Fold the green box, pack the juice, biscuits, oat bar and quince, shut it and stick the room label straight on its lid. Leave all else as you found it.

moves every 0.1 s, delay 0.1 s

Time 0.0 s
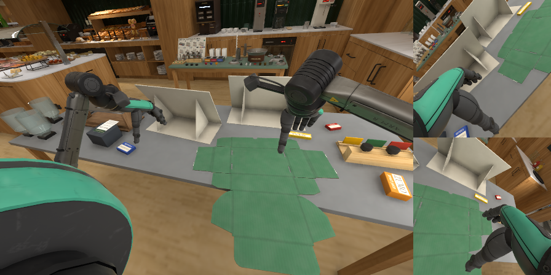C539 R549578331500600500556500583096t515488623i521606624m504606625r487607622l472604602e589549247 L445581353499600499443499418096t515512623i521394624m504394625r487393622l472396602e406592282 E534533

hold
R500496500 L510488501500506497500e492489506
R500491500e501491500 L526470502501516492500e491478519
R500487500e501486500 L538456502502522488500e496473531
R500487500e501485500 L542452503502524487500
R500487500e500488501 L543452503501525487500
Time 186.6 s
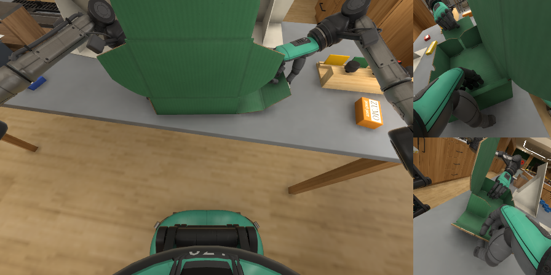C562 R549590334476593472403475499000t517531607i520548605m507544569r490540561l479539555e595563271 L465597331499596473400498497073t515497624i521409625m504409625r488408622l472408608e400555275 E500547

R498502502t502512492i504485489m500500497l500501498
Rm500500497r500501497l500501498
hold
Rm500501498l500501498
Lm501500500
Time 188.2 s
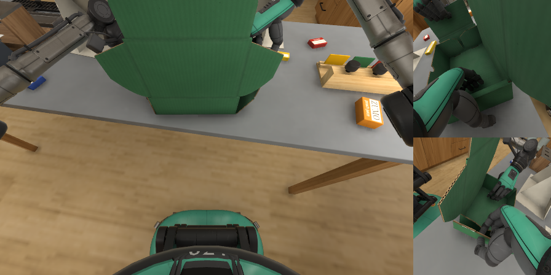C563 R528572334515595473401515498000t517533608i520547607m507545562r490544556l478542551e583551284 L465596331499596472400498497072t515497624i521409625m504410625r488413621l472408608e400554275 E500547

R469499502500501490500 Lr498511502
R483502502500501495500 Lm501498501r498510502
Lr498510502
Lr498509502
Lr498508502
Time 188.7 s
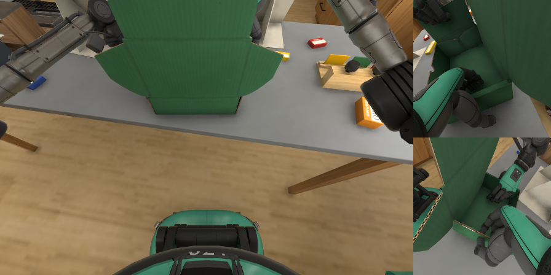C563 R520571334525593473403525498000t517533608i520547607m507545562r490544556l478542551e577548287 L465596331499596472400498497073t515497624i521409625m504409626r488412622l472408608e400554275 E500547

Rt500506497i502492494
R499503502t501500500i500499500r500500501 Lr497507502
R499502502t500499500i500501500r500500501 Lm500499500r497506502
R500502502t500498499i500502500r500500499
R502497502t500498499i500503501r500500499e505494499 Lm499499500r497505502
R505489502t500498499i499503501e508487500 L495518497r497504502
R510481503500500502500t500493499i498512501m500499504r500499502l501498502e511484499
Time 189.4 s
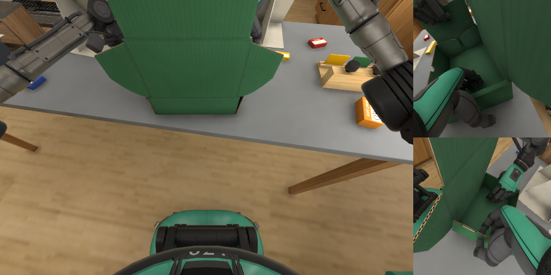C563 R521571334525593473403525498002t517529608i520549607m507545562r490545556l478542551e577547287 L465596331499596472400498497073t515497624i521409625m504409625r488412622l472408608e400554275 E500547

R517479503500500504500t499490497i497519500m500498507r500498504l500499503e514487497 Lr497503502
R528481505501500508500t497482501i498521499m499499505r500497507l501498505e524489492
R538489506502500514500t498482509i498520501m499500506r500499504l500499504e533498485 Lr497503502
R545496508503500518500t499490510i498513503m499500506r500497504e535507480 Lr497502502
R547499508504500519500t500498505m500500505r500498503l500500502e532511479 Lm500501500
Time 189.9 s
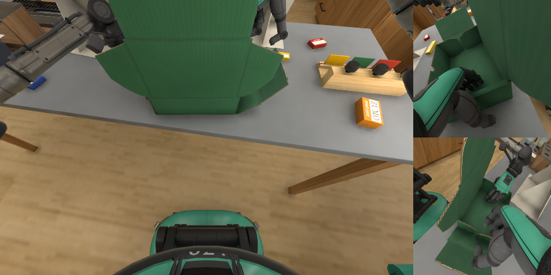C562 R532561335514596475401514499032t515511610i517573608m506544569r490542562l478540556e588542284 L465596331499596472400498497073t515497624i521409625m504408625r488411622l472408608e400554275 E500547

R547500508504500519500t499504498r500499503e527510480 Lr496501502
R546501508503500519500t500505495i500501500l501500502
R536501507502500515500t500503495 Lr496500502
R518501505t501502497r500500501 Lm500502500
R504501503500500502500l500499501
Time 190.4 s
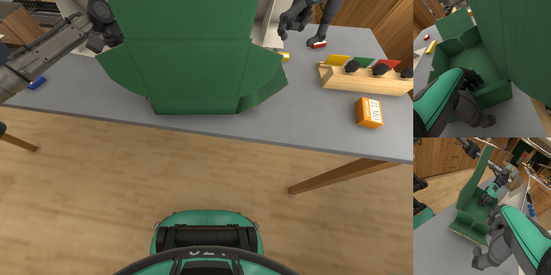C562 R554560338480596482402480499034t515513610i515580611m506543574r490540566l479540559e600547274 L465596331499596472400498497073t515497624i521409625m504408625r488411621l472408608e400554275 E500547

Lr496499502
hold
Ri500501501m500500501 Lr496499502
Rt501496507i500506509m499501512r500499505l501500501
Rt503488513i502516514m498512533r499501525l501498514 Lr496498502
Rt499480513i503521511m498541547r496527550l499510538
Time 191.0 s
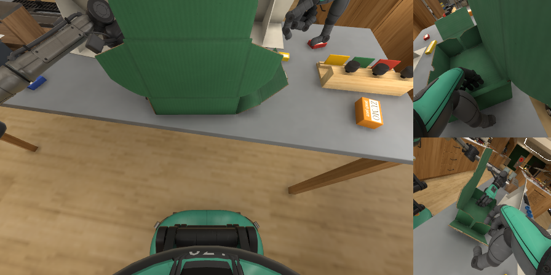C562 R554560338480596482402479499038t516511614i515585617m506543582r490539570l479538561e600547274 L465596331499596472400498497073t515497624i521409625m504409625r488410621l472408608e400554275 E500547

Rt498481506i505516504m499554537r497558548l494542546
Rt498488500i504505500m500544516r499558528l492562528 Lr496497502
Rt499494498i503502499m500524501r500541505l495550505
Rt500497499m500512499r501518498l499527493
Rm500507500r500508498l500511495
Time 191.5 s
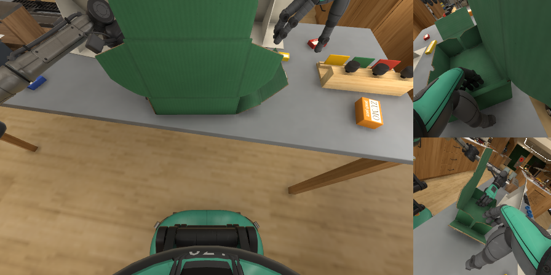C562 R554560338480596482402479499096t515489623i521604624m504601625r487602623l472597606e600547274 L465596331499596472400498497073t515497624i521409625m504409625r488410621l472408608e400554275 E500547

Ri500501500 Lr495496502
hold
hold
hold
Lm499501500r495496502
hold
Lr495495502
Lm500501500
hold
hold
hold
Lm500499500r495495502
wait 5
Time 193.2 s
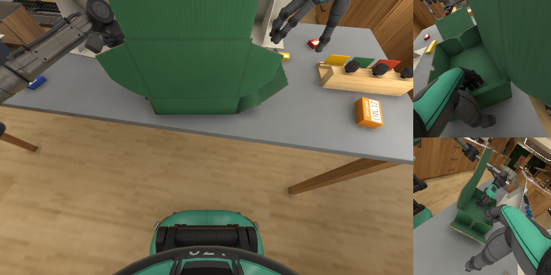C562 R554560338480596482402479499096t515488623i521606624m504606625r488607621l472604602e600547274 L465596331499596473400498496073t515497624i521409625m504409625r488409622l472408608e400554275 E500547

hold
hold
hold
Lr495494502
hold
Lr495494501
hold
hold
L499517498
Lr494495501
Lm501500500
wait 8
Lr494495502
hold
hold
Lr494494502
hold
hold
L498518498
hold
hold
Lr494494501
hold
hold
hold
hold
R518517503500500504500t500510502i500491502m500495500r500495500l500497502
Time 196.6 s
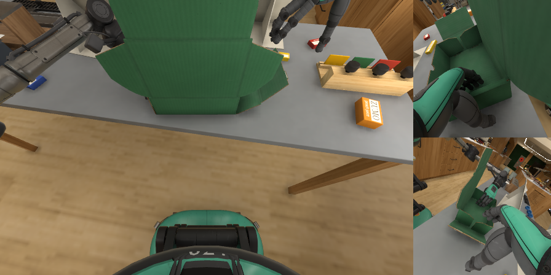C562 R554560338480596482402479499096t515488623i521606624m504606625r488607621l472604602e601547275 L465596331499596472400498497073t515497624i521409625m504409625r488408622l472408608e400554275 E500547

R533534503500501509500t500516502i500485502m500490500r500489500l500493504
R531547502499501513500t500516501i500485501m500488500r500488500l500491505
R515548502499500515500t500512500i500489500m500488500r500488500l500491504
R495541502499500516500t500510500i500490500m500488500r500487500l501490504
R480530502500500516500i500491500m500488500r500488500l500492502 Lr494494501
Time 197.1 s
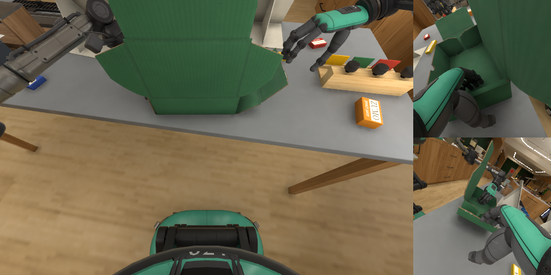C562 R564578338462591482408461499068t515507624i521588626m504591625r488591621l472594608e602557269 L464596331498596472400497497073t515497624i521409625m504409625r488409622l472408608e400554275 E500547

R469516502500500516500t500505500i500496500m500495500r500495500l500492501e492517498
R461509502499500515500i500498500m500496501r500496500e490516499
R458503502499500515500t500506499i500497499m500499500l500497500e489517500
R458503502499500514500t501515498i500492499m500496499
R460502502499499513500t501522496i500488498m500494498
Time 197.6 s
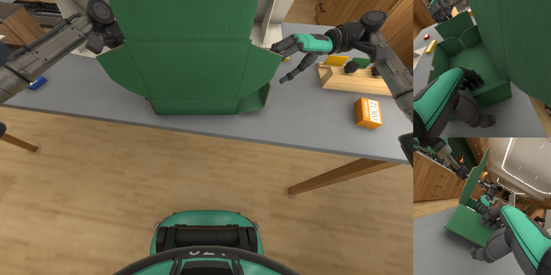C562 R546583338437576482423436500050t515516624i521579625m504582625r488581621l472584609e597566269 L465597331499596472400497497073t515497624i521409625m504409625r487408621l472408608e400555275 E500547

R463501501499499511500t499495500i500503500m500499500
R464502497498499501500t499487502i500507501
R464502493497498490500t499485502
R466501492497497480500e502490506
R469502493497498475500e502483511
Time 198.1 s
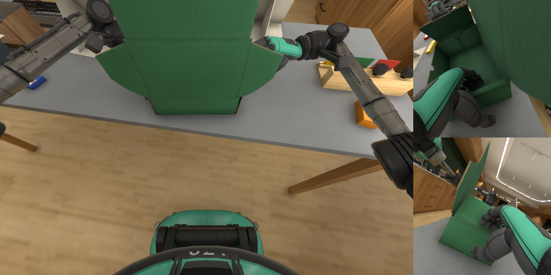C562 R527582336436574479424435500050t515514624i521580626m504578624r488579621l472583609e593568270 L464596331498596472400497497073t515497624i521409625m504409625r487409621l472408608e400554275 E500547

R472507493497498471500m500504502
R476509494497499470500m499503502
R484514497497499470500 Lr495495501
R491518500498500473500
R496514502500500482500m500499501
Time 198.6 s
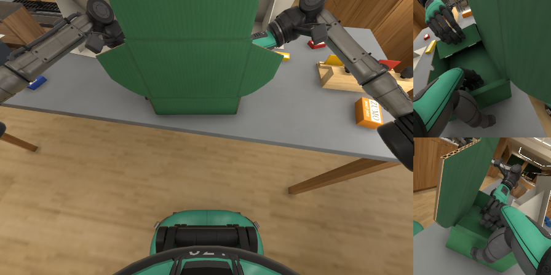C562 R518586332480594474402480499053t515513624i521580626m504582626r488581621l472583609e590559278 L465597331498596472400497497073t515497624i521409625m504409625r487408621l472408608e400554275 E500547

L499517498
Rm500498500 Lm499500500
hold
Rm500497499 Lr495496502
R500503503t500503500i500497500m500498499r500497500l500498500
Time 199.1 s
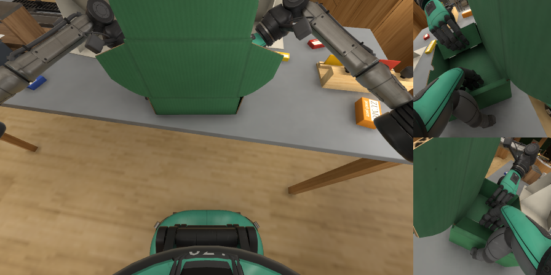C562 R517588332491596474400490499053t515513624i521580626m504582626r488581621l472583609e589558278 L465597331498596472400497497073t515497624i521409625m504410625r487408621l472408608e400554275 E500547

R498506503499500498500t500505500i500495500r500495500l500496500
R497509503499501495500i500495500r499500500l500496500
R498509503t500499500i500495500r500501500l500496500 Lm500499501
R501509503t500499500i500494500l500496500
R503509502t500507499i500497499m500498499r500499500l500496500
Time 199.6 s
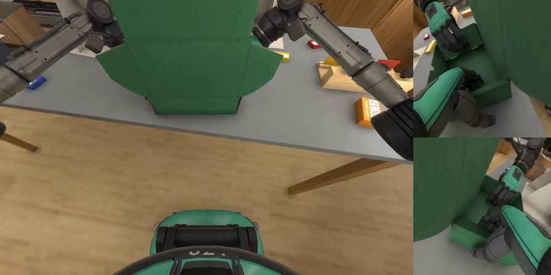C562 R517591332495596474400494500047t515515624i521575626m504581625r488580621l472578609e588559279 L465596331498596472400497497073t515497624i521409625m504409625r487409621l472408608e400554275 E500547

R504509502i500497499r500499500
R504508502t500508499i500497499m500497500l500497500
R504507502r500499500 Lm501500500
R504507502i500496500m500498500l500498500
R503506502t500503500m500498500l500498500
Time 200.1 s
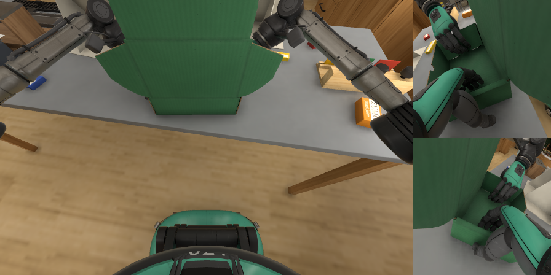C562 R518594332494596474400494500036t515523623i521572625m504578625r488579621l472573609e588559278 L465596331498596472400497497073t515497624i521409625m504409625r487409621l472408608e400554275 E500547

R503506502m500498500r500499500 Lm500499500
R504505502t500503500i500496500m500498500l500498500
Rt500505500i500495500m500497500l500498500 Lm499500500
R502503502t500506499i499494499m500497500r500499500l500498500
Rt501507499i499493499m500496500l501497500
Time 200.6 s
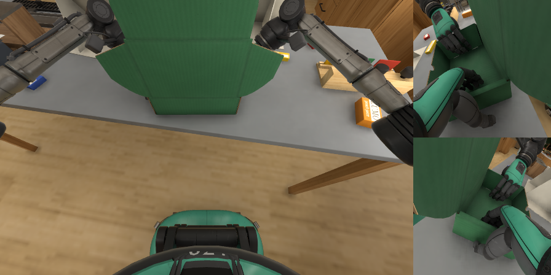C562 R520595332494596474400494500027t515528623i521568625m504574625r488578621l472570609e589560278 L465596331498596472400497497073t515497624i521409625m504409625r487409621l472408608e400554275 E500547

R500501502t501507499i500493499m500496500r500499500l501496500
Rt501507499i500493499m500496500r500498500
Rt500508498i500493498m500496499l500497500
Rt501510497i499491498m500496499r500498500l500497500
R500501502t501511496m500496499r500498500l500497500
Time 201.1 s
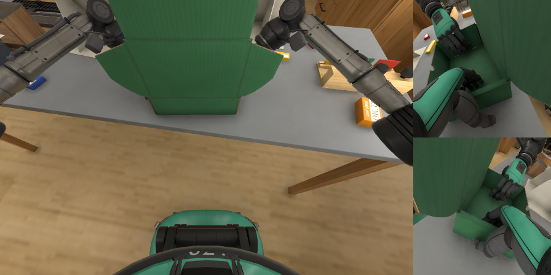C562 R520595332495596474400494500018t516533623i521564625m504568625r488576621l473566609e589560278 L465596331498596472400497497073t515497624i521409625m504409625r487409621l472408608e400554275 E500547

R501502502t501512496i500491498r500498500
R502502502500499500500t501514496i500490497m500497500r500498500
R502501502t501514496i500490497r500498500l500499500
R502501502t501514495i499488496m500497499r500497500l500498500
R502501502t501515495i499487496m500496499
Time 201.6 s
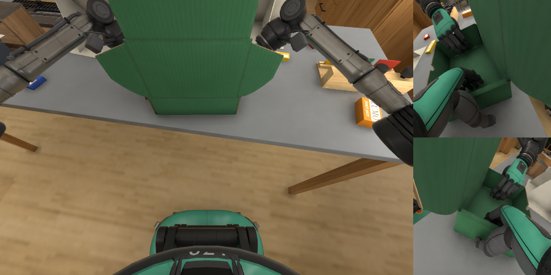C562 R521596332495596474400495499012t516536622i521563625m504564624r488573621l473563609e589560277 L465596330498596472400497497073t515497624i521409625m504409625r487409621l472408608e400554275 E500547

R502501502t501516494i499485495r500497500
Rt502516494r500497499l500498499
Rt502517493i500484494m501495498r500497499l501497499
Rt502518492i500483494r500497500
Rt502519492m500495498l501499500
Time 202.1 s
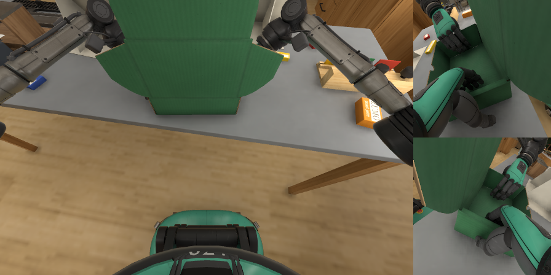C562 R521596332495596474400495499008t516538622i521562625m504563624r488568621l472562609e590560277 L465596330499596472400497497073t515497624i521409625m504409625r487409621l472408608e400554275 E500547

R501500502t502520492i499482494r500498500l500499500
Rt502521491i499482493m500494498r500497499
Rt502520491i499481493 Lm501500500
Rr500498500l501498499
Rt502520491i499481493m500493498
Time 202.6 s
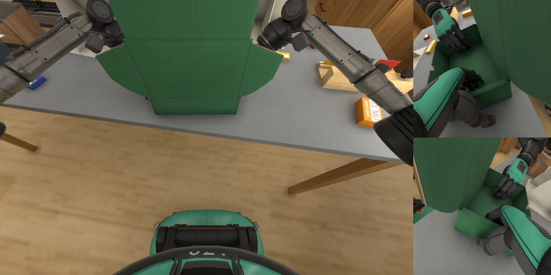C562 R521596332495596474400495499007t516539622i522561626m504562624r488564620l472562609e590560277 L465596330499596472400497497073t515497624i521409625m504409625r488409621l472408608e400554275 E500547

Rt502524489i498479492r500498500
Rt503526488i498478491m500492497r500498500l500499500 Lm499500500
Rt502525488r500498500
Rt502520491i499481492m501494497
Rr500499500
